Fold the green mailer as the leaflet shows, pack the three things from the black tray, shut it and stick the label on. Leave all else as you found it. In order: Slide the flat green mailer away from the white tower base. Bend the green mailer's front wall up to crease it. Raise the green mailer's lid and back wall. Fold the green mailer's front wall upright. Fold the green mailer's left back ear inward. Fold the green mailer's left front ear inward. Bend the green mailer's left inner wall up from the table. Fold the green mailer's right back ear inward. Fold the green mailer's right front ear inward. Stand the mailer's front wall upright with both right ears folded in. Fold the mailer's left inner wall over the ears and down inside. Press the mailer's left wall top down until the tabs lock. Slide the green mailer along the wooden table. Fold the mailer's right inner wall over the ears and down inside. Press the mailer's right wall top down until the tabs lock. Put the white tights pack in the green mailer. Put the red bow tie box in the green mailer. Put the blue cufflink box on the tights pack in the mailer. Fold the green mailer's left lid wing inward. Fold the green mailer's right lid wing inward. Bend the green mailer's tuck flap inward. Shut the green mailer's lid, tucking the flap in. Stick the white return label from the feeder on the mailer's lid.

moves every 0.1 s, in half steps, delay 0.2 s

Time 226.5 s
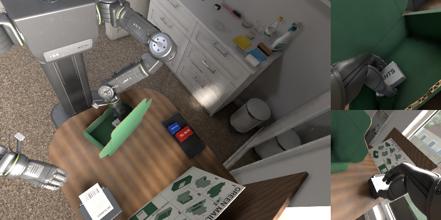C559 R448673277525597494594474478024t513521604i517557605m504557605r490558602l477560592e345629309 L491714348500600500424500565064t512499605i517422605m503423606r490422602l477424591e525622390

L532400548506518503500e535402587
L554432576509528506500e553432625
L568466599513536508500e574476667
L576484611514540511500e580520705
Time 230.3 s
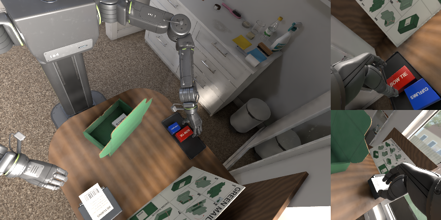C559 R448673277525597494594474478024t513521604i517557605m504557605r490558602l477560592e345629309 L575705341503600496438505578068t512501605i517421605m503421606r489420602l477422591e543631428

L500540502
L500536502
L498524502500502498500
L498514502
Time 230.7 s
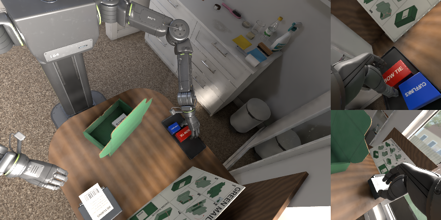C559 R448673277525597494594474478024t513521604i517557605m504557605r490558602l477560592e345629309 L575713342503600496438505578068t512501605i517421605m503421606r489420602l477422591e542635426

hold
L498500502500500500500t500498500i500503500m500502500r500502500l500503501
Lt500493500i500508500m500508500r500507500l500508501
Lt500489500i500512500m500512500r500511500l500508501
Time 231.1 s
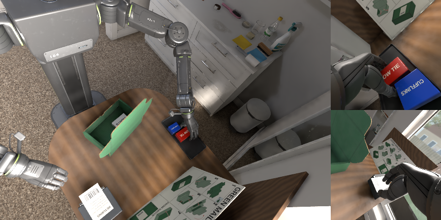C559 R448673277525597494594474478024t513521604i517557605m504557605r490558602l477560592e345629309 L575716341504600496439505579068t512501605i517421605m503421606r489420602l477422591e542636425

Lt500490500i500511500m500512500r500511500l499502499
Lt500491500i500505500m500505500r500504500
Lt500501500i500501500m500500499r500506500l499499498
Lt501496500i500502500m500501499r500505500l500504499
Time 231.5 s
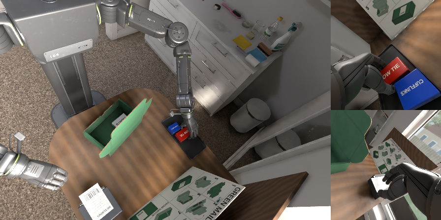C559 R448673277525597494594474478024t513521604i517557605m504557605r490558602l477560592e345629309 L575716341504600496439505579047t512492605i517432605m503432606r490431602l477432593e542636425

Lt501491499i500505499m500503499
Lt501488499i500506500r500502499
Lt500489499r500503499
Lt499488499i500508500m501505500l500503500
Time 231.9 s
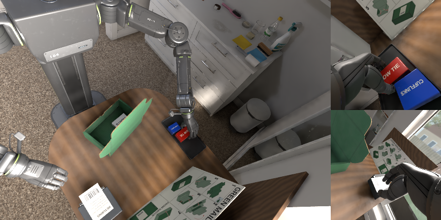C559 R448673277525597494594474478024t513521604i517557605m504557605r490558602l477560592e345629309 L575716341504600496439505579046t513492605i517433605m503433605r489434603l477434591e542636425

Lt499488499i500508499r500502500
hold
Lt499487499m500504499
hold
hold
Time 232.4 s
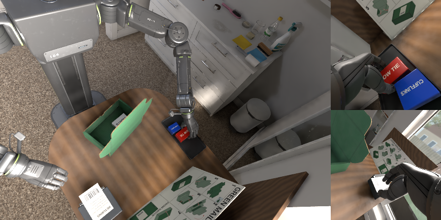C559 R448673277525597494594474478024t513521604i517557605m504557605r490558602l477560592e345629309 L575716341504600496439505579045t513492605i518434605m503434605r489434602l477437591e542636425

L499494504
L500464502
L500432502
L498404502e507450519
L497398504e507448519
L497422504e502460513
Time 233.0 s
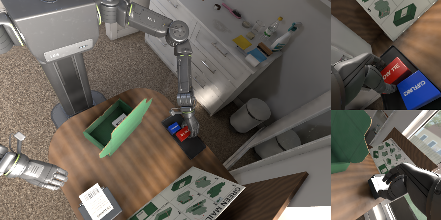C559 R448673277525597494594474478024t513521604i517557605m504557605r490558602l477560592e345629309 L575710341504600496439505579045t513492605i518434605m503434605r489434602l477437591e543632428

hold
hold
hold
hold
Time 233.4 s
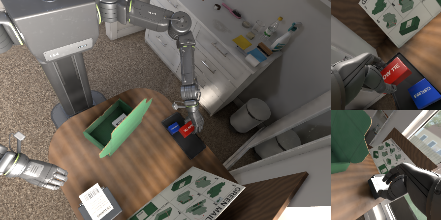C559 R448673277525597494594474478024t513521604i517557605m504557605r490558602l477560592e345629309 L575698342504600496439505579045t513492605i518434605m503434605r489434602l477437591e543627430

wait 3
L500496502
hold
hold
L497498504
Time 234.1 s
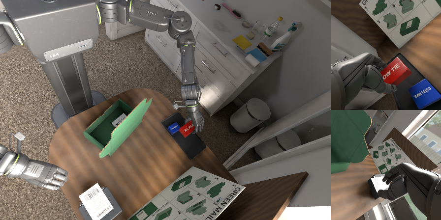C559 R448673277525597494594474478024t513521604i517557605m504557605r490558602l477560592e345629309 L575698342503600496439505579045t513492605i518434605m503434605r489434602l477437591e543627430

hold
hold
hold
L477494541502504500500
L454490579504508503500
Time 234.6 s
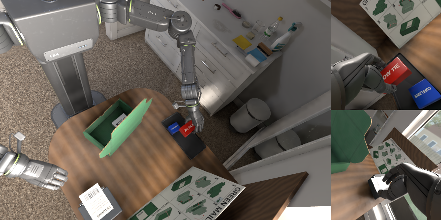C559 R448673277525597494594474478024t513521604i517557605m504557605r490558602l477560592e345629309 L575698342504600496439505579045t513492605i518434605m503434605r489434602l477437591e543627430

L436486611505510505500
L428486623505512505500
Re505500497 L421486624507512505500e484494625
L416488621509512506500
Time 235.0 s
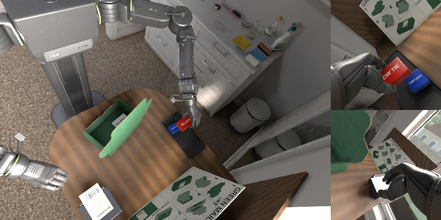C559 R448673277525597494594474478024t513521604i517557605m504557605r490558602l477560592e345629309 L569697353502600498442503581045t513492605i518434605m503434605r489434602l477437591e544626446

L405490611511512508500
L393492601513512508500
L380494580513514508500
L369496562515516509500
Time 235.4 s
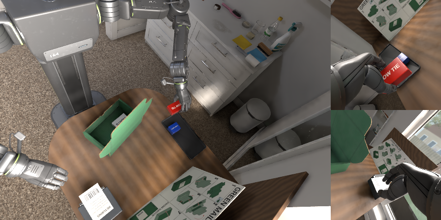C559 R448673277525597494594474478024t513521604i517557605m504557605r490558602l477560592e345629309 L555695372500600502447498585045t513492605i518434605m503434605r489434602l477437591e540626465

L362496543515516509500
L358498524515514509500
Re503500496 L358500499e521488449
L361500471507502505500
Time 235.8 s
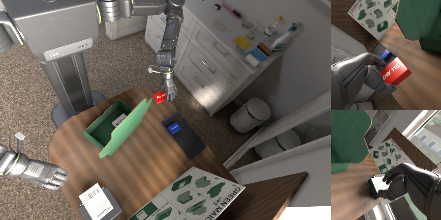C559 R448673277525597494594474478024t513521604i517557605m504557605r490558602l477560592e345629309 L535694382496600509454490588045t513492605i518434605m503434605r489434602l477437591e537628471

L374500441502492502500
L387500417498484500500
L398500397494478497500e521488299
L406500388490474496500e497474284
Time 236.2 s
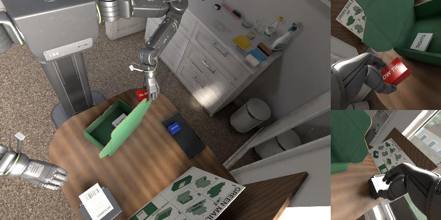C559 R448673277525597494594474478024t513521604i517557605m504557605r490558602l477560592e345629309 L514694378495599513454486588045t513492605i518434605m503434605r489434602l477437591e543625452

L411500385491472494500e470456277
L413498383489470494500e443442283
L413500383489470494500e415436292
L413500383489472494500e392436308
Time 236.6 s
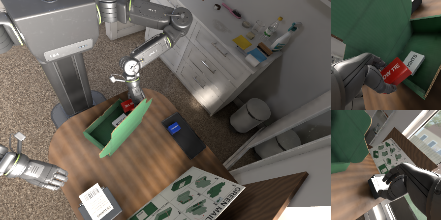C559 R448673277525597494594474478024t513521604i517557605m504557605r490558602l477560592e345629309 L500695360496600509442490581045t513492605i518434605m503434605r489434602l477437591e540620417

L416508388489472494500e378446330
L421518397491474494500e385478360
L442546425493482495500e411520397
L463572455494488497500e441550431
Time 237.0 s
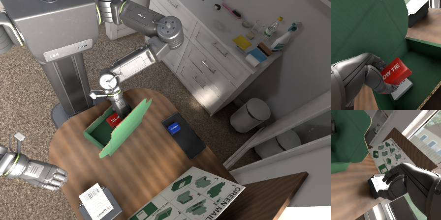C559 R448673277525597494594474478024t513521604i517557605m504557605r490558602l477560592e345629309 L486696341498600503429497571045t513492605i518434605m503434605r489434602l477437591e522611389

L483588483
L494590497
L500574502m499504499r501502500
L500554502e501556496
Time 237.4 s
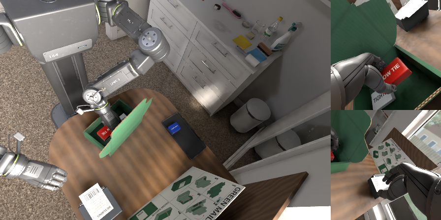C559 R448673277525597494594474478024t513521604i517557605m504557605r490558602l477560592e345630309 L480706332500600501425500566045t513492605i518434605m503434605r489434602l477437591e514620380

Re502496498 L499532504e504536501
hold
L501504504
hold
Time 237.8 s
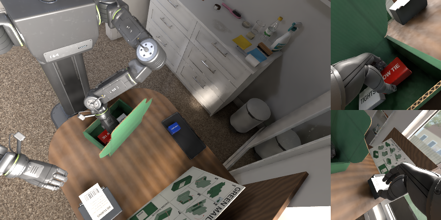C559 R447673277525597494594474478024t513521604i517557605m504557605r490558602l477560592e345629309 L480715333500600501425500566045t513492605i518434605m502434605r490434602l477437591e514626379

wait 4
L502500502
hold
hold
L502500502t500493500i500503500m500502500r500501500
Lt500499500i500499500m500500501r500499500
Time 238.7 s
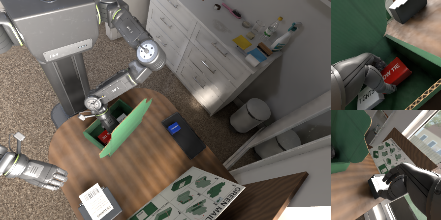C559 R448673277525597494594474478024t513521604i517557605m504557605r490558602l477560592e345629309 L480716333500600500425500566046t513492605i518434605m502434605r490434603l477438591e514627379

Lt500501500m500499500l500499500
Lt500501500i500498500m500498500r500498500l500498500
Lt500502500i500498500m500497499r500497500l500497500
Lt500502500i500497500m500497500r500497500l500496500
Lt500506500i500491500m500491500r500490500l500489500
Lt500504500i500492500l500489500
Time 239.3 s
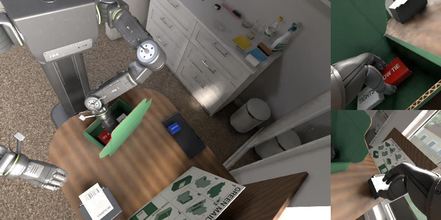C559 R448673277525597494594474478024t513521604i517557605m504557605r490558602l477560592e345629309 L480716333500600500425500566051t513495605i518432605m502431605r490432603l477435591e514627379

Lt500502500m501495500
Lm501498500
Ll500498499
hold
